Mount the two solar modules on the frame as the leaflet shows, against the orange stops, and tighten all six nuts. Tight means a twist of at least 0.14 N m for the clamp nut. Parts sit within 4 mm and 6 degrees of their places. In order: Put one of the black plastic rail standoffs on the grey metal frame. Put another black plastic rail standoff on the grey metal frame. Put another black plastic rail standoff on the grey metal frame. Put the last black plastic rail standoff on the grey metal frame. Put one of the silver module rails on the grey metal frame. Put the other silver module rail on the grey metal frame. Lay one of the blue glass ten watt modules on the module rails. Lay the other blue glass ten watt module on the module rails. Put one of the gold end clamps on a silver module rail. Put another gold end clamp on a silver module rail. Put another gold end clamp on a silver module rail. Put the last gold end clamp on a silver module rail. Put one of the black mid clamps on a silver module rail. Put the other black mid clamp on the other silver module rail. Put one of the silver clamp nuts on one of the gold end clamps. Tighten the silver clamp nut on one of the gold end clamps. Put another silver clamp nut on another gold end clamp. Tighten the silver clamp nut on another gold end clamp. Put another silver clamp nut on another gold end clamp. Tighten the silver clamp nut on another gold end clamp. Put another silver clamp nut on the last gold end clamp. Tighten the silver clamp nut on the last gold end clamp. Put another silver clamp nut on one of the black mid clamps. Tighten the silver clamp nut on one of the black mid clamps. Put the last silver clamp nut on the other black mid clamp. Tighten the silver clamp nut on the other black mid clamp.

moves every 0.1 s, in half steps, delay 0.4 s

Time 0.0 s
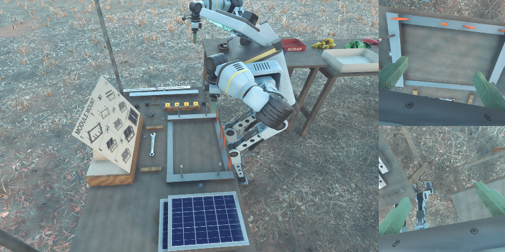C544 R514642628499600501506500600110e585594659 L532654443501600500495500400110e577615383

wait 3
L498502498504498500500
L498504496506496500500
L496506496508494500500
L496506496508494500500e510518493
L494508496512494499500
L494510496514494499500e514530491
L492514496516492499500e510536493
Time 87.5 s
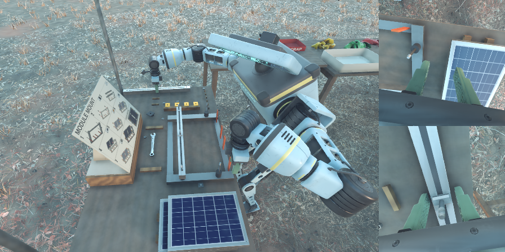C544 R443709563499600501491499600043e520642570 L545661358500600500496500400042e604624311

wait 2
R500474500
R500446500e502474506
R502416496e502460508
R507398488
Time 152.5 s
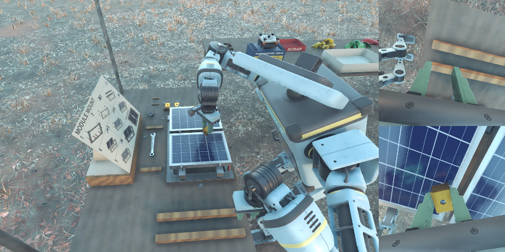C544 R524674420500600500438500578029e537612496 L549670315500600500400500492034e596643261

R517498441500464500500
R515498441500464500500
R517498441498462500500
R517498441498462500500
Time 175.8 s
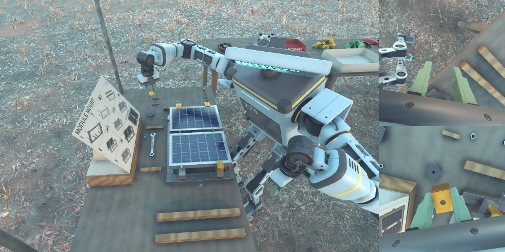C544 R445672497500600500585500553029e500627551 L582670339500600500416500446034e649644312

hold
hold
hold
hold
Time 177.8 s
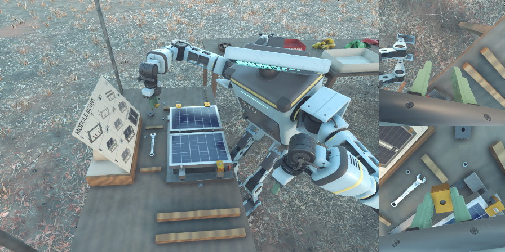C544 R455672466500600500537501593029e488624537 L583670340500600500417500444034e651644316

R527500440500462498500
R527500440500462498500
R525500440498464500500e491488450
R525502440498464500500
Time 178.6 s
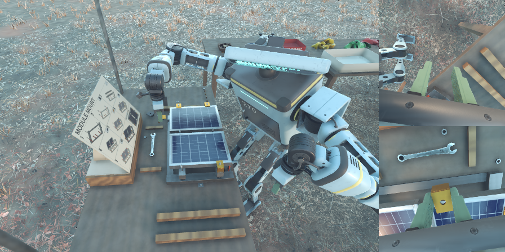C544 R466673441500600500482500598029e482620517 L583670340500600500417500444034e651643316

R527500440498462500500
R527502440498462500500e503496444
R525502440500464500500e505496444
R525500440500464500500e507500442
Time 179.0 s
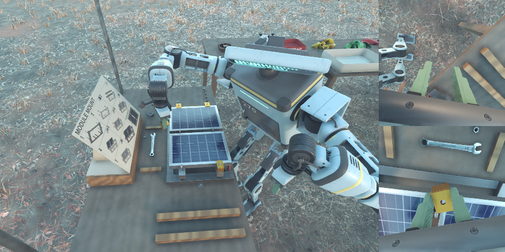C544 R471673427500600500456500590029e480620505 L583670340500600500417500444034e651643316

R524500438498462500500e509500443
R525504440500462500500
R525498440500464502500
R527500440500464502500
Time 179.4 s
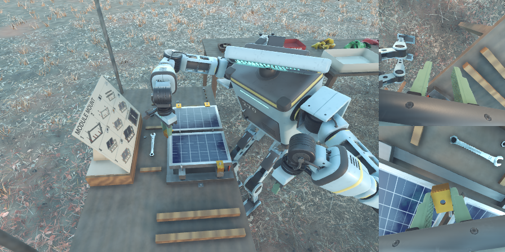C544 R477673415500600500433500574029e481620493 L583670340500600500417500444034e651643316

R525500440498462500500
R525502440498462500500
R525502440500462500500e525502442
R527500440500464500500e529496440
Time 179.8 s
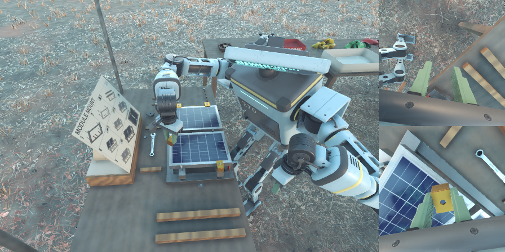C544 R482673402499600500415499552029e483620480 L583670340500600500417500444034e651644316

R526500438498464500500
R525502440498462500500
R523506445500464500500
R519512453500468500500
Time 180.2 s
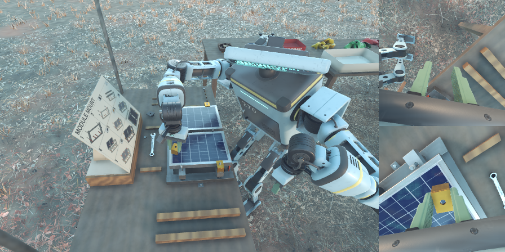C544 R487674389500600500403500526029e487621467 L583670340500600500417500444034e651644316

R514522469500480502500
R505526486
R502520496
hold
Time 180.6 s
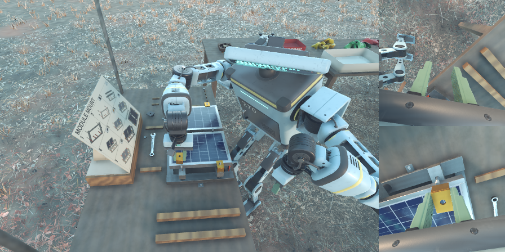C544 R493674376500600500400500500029e494623455 L583670340500600500417500444034e651644316

hold
hold
R500502500
R498506500500500498500
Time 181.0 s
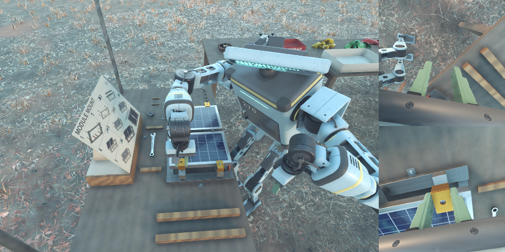C544 R494679373499600500400499494029e497626450 L583670340500600500417500444034e651644316

R498510500
R500510500
R500510500498500500500
R500510502
R500510502
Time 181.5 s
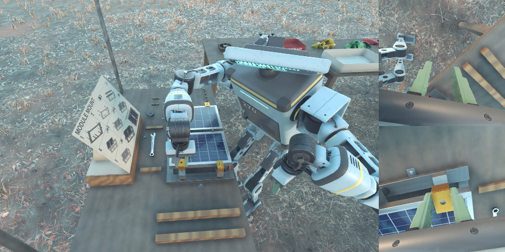C544 R494680373500600500400500494029e497626450 L583670340500600500417500444034e651644316

R500510500
R500510498
R500510500
R500510500
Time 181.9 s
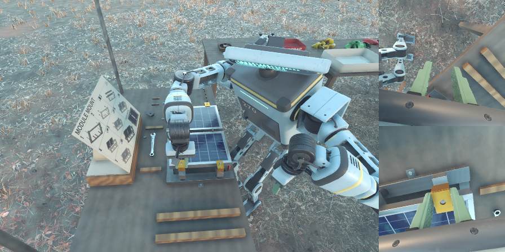C544 R494682374500600499400500494029e496627451 L583670340500600500417500444034e651644316

R500512500
R500512500
R500510500
R500508500500500500510
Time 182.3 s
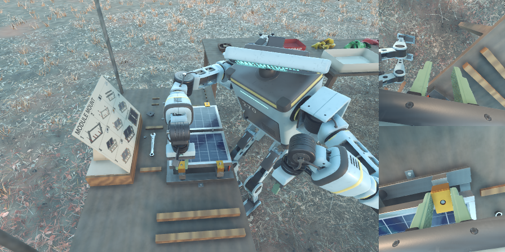C544 R494684374500600499400500494029e496629451 L583670340500600500417500444034e651644316

R500504500500500500509
hold
hold
hold
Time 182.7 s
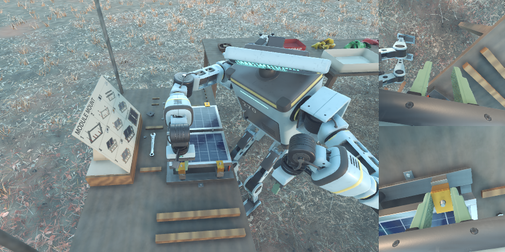C544 R494686373500600499400500494030e496630451 L583670340500600500417500444034e651644316

hold
R496474502e500480504
R488454507500498500516e498472506
R457458519502488500500e493480516
R424482535504478500500e485494521
R407498548506472500500e482498529
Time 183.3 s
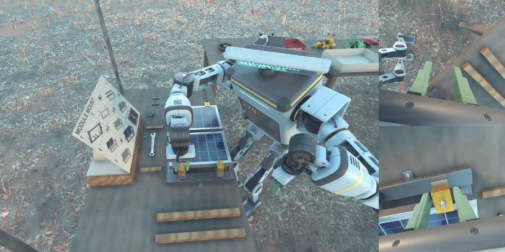C544 R494687373500600499400500494038e496630451 L583670340500600500417500444034e651644316

R407508556506470502500
R416510567506468504500
R427516580506468502500
R439512590506466502500
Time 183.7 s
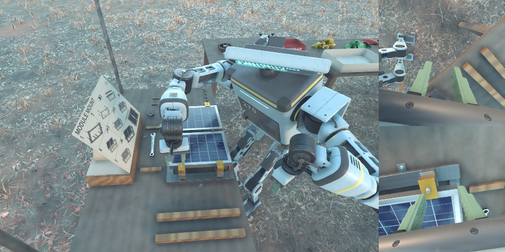C544 R485679377500600500401500485054e494626454 L583670340500600500417500444034e651644316

R450512597506466504500e463498584
R464512600504468504500e468490598
R472512606504470504500
R478508605504472504500
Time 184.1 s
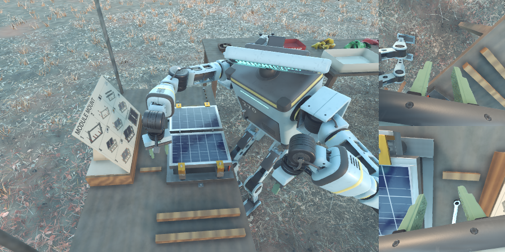C544 R467681392498600504407500463054e488628464 L583670340500600500417500444034e651643316

R484516609506472502500
R488510607504472504500
R492508607504472504500e500498602
R494510609504472504500e508496606
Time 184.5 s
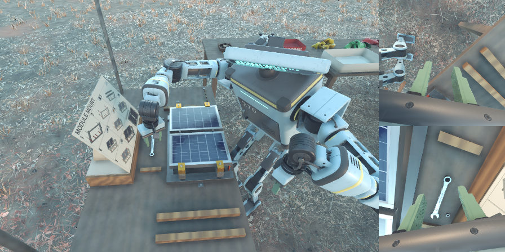C544 R458683413494600506419499442054e481627484 L583670340499600500417499444034e651643316

R492510609504472504500
R490510607504472504500
R490510607502472504500
R486510605502474504500
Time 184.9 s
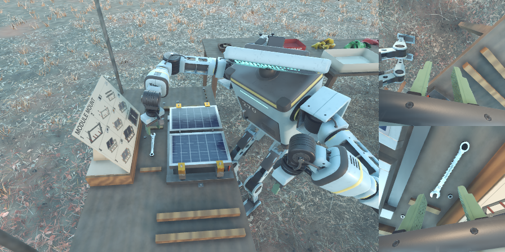C544 R455686436489599508433499426054e479628507 L583670340500600500417500444034e651643316

R480512607502474504500
R474512606502476504500
R468512602502480504500
R455512595502482502500
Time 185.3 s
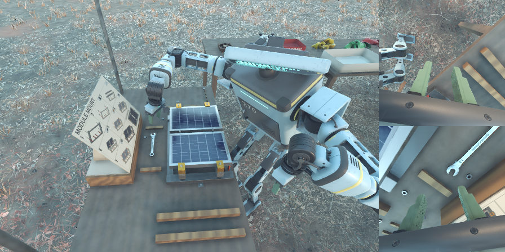C544 R454688460484598507450498413054e484629529 L583670340500600500417500444034e651644316

R443512589502486502500e531506544
R431512580e519500525
R420512571
R409512557
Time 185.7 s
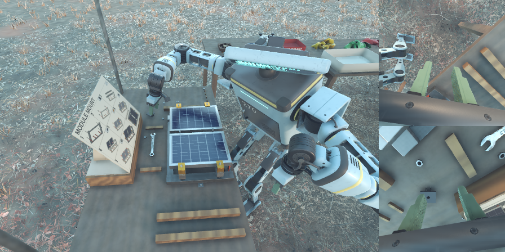C544 R448691482479598506466498406054e493633548 L583670340500600500417500444034e651644316

R402512544
R396510530
R395508520
R405508512e460498426
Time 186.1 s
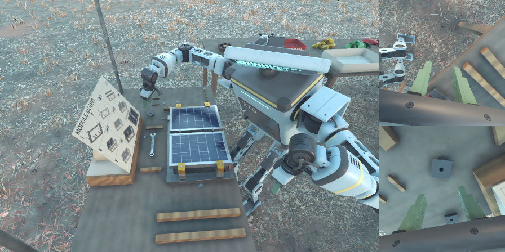C544 R434694500479598505472499404054e497634554 L583670340500600500417500444034e651643316

R416506507
R432508504
R458520502500500502500
R482522499
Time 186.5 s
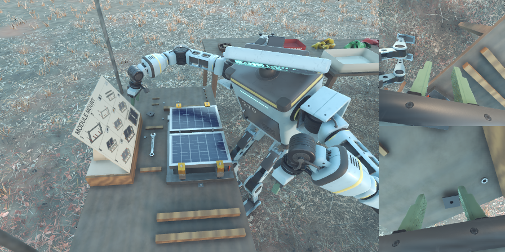C544 R413696508479598505472499404054e490635544 L583670340500600500417500444034e651643316

R494510498
hold
hold
R500500498
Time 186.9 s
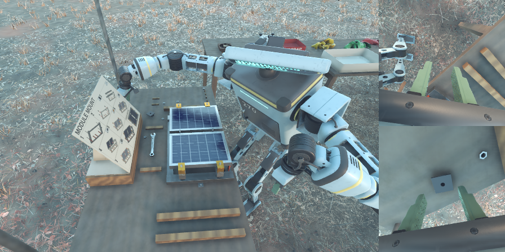C544 R399699510479598505472499404054e483636529 L583670340500600500417500444034e651643316

hold
R500502500
R498514500
R494526500502502500500
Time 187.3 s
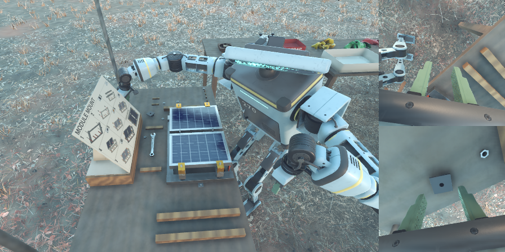C544 R398700510478597505472499404054e483637528 L583670340500600500417500444034e651643316

R492530500
R494528500
R494522502
R496518502
R498512500
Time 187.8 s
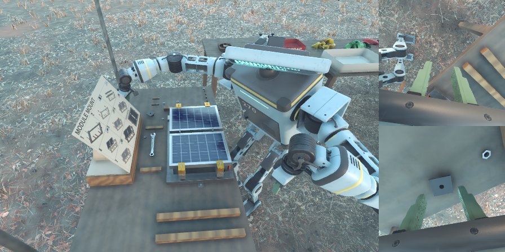C544 R397703510478597506472499404054e483638527 L583670340500600500417500444034e651643316

hold
hold
R500498500500500500460
R500498500500500500460
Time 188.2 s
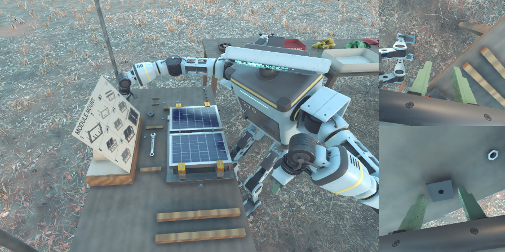C544 R396708510478597506471500404054e482641524 L583670340500600500417500444034e651643316

R500500500500500500460
R500500500500500500460
hold
hold
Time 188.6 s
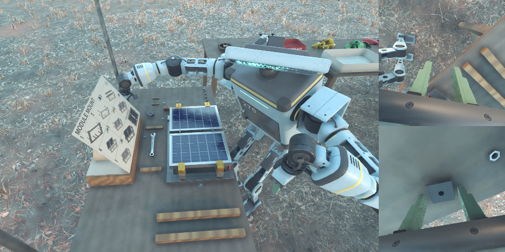C544 R396708510478597506471500404046e482642524 L583670340500600500417500444034e651643316

R500476500
R504450500
R524438503500506500500
R550442505500510500500e524462573
R572456506500514500500e535468586
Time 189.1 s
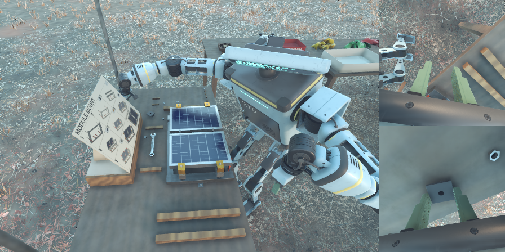C544 R396708510479597506471500404039e482642524 L583670340500600500417500444034e651643316

R588474503500518498500e545482586
R598484496500522498500e543492576
R603484486498526498500
R602484470500528498500
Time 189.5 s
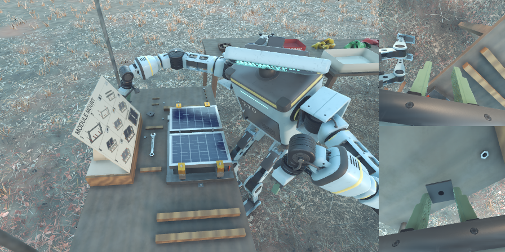C544 R403695510478597507467499406039e485635533 L583670340500600500417500444034e651643316

R593480452500530498500
R586482437500530498500
R576482425500530498500
R567480416500530498500e474486463
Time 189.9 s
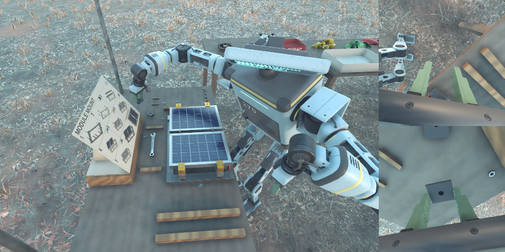C544 R424691509479597510451499413039e494633550 L583670340500600500417500444034e651644316

R559482410500530498500e465480450
R551482407500528498500e466480440
R547484405500528498500e464480430
R544482401500528500500e466478426
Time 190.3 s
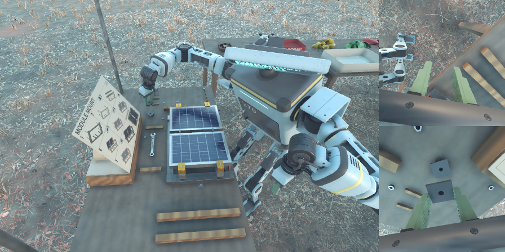C544 R441687495482597514433499426039e495632551 L583670340500600500417500444034e651644316

R542482401500526500500
R544482403500526500500
R547482405500528500500
R551480409498530500500e483484417
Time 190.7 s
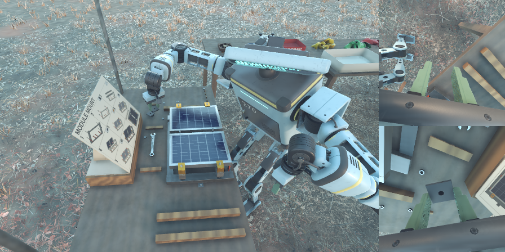C544 R452683475487598518419500441039e488628539 L583670340500600500417500444034e651644316

R559480410498530500500e489478420
R567480420500530500500e493482422
R576480429500530500500e498484430
R585482439498530500500e501486442
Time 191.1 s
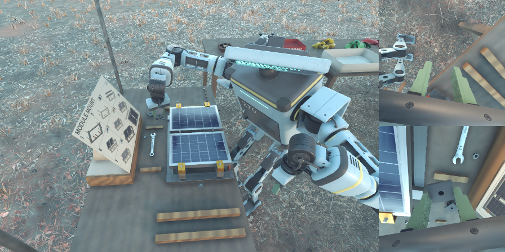C544 R462679454490597520409499459039e482625521 L583670340500600500417500444034e651643316

R589480453498528500500e503486450
R572490470500522498500e504486466
R545510483500512498500e501500480
R518516493500506500500e499506490
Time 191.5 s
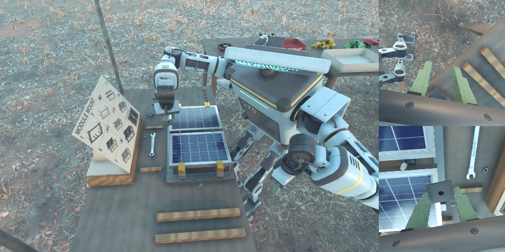C544 R477675437495598521402499480039e480621504 L583670340500600500417500444034e651644316

R504510498500502500500
hold
hold
hold
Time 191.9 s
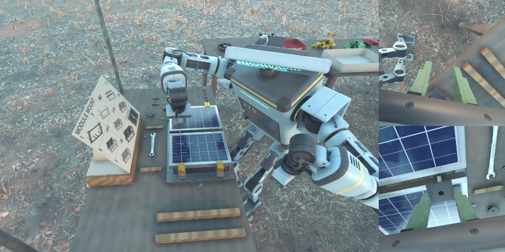C544 R490674431498598521400499493039e481619496 L583670340500600500417500444034e651643316

R500504500
R500510500498500500500
R500512500
R500510500498500500500
R500510500
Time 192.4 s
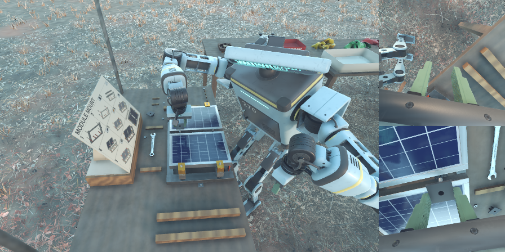C544 R490675431498598521400499494039e481619496 L583670340500600500417500444034e651643316

R500512500498500500500
R500512500
R500510500498498498500
R500510500
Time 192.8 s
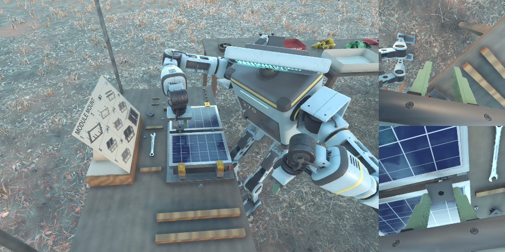C544 R490677431498598520400499494039e480620496 L583670340500600500417500444034e651643316

R500510500498500500500
R500510500
R500510500
R500510500
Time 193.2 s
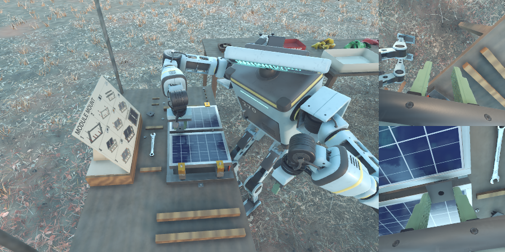C544 R490680431498598519400500493039e480622497 L583670340500600500417500444034e651643316

R500510500
R500510500
R500510500500500500510
R500508500500500500509
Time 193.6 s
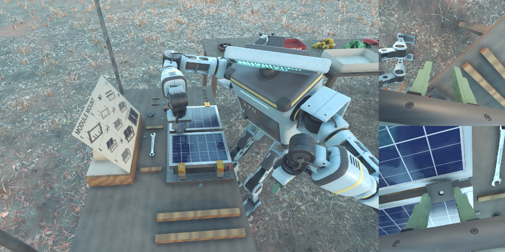C544 R490682431498598518400499493039e480623497 L583670340500600500417500444034e651643316

hold
hold
hold
hold
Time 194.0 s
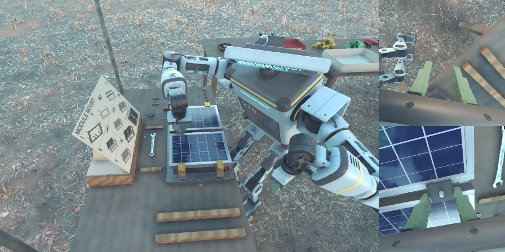C544 R490684431498598518400499493047e480624497 L583670340500600500417500444034e651643316

R496474504
R489454515500504500506
R468462538496514500500e503480550
R450488563494524500500
R437504582492526500500
